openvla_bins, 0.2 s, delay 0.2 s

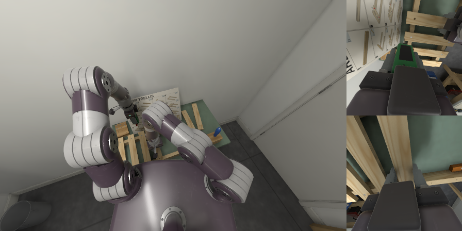R -117 235 856, 0 56 83, 94 -28 19, 44. L -253 20 781, 2 56 83, 28 79 -54, 46. Base. Camera 901, 0 -56 -83

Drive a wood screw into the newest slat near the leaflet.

128 128 128 128 128 128 93 96 121 136 129 122 119 99 128 128 128
